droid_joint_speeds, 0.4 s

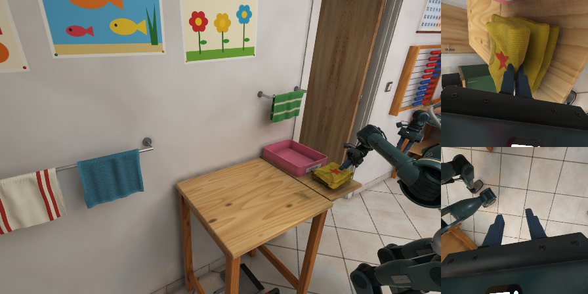R joints 86 82 -67 126 106 -92 -19, 347 -295 146, 9 22 -97, 91 -42 -1, 40. L joints 105 -15 -128 69 100 -111 66, 462 60 67, 9 82 -56, -5 -56 -83, 5. Torso joints 337. Base. Camera -198 1265 762, 77 -48 -43, -52 -85 1

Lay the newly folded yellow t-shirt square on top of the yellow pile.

[0.00, 0.00, 0.00, 0.00, 0.00, 0.00, 0.00, 0.63, 0.00, 0.00, 0.01, 0.00, 0.00, 0.00, 0.00, 0.85, 0.000, 0.000, 0.000, 0.000]
